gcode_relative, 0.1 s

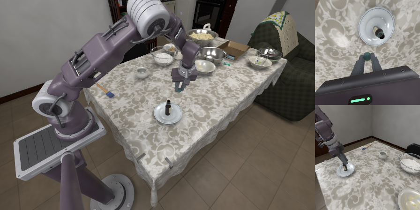R 607 -40 923, 17 26 -95, -85 53 0, 23. Camera 161 -398 1387, 43 53 -73, 77 -63 0

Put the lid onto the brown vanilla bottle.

G91 G1 X-11.8 Y0.3 Z-1.6 A0.3 B0.2 C7.3 S0.0
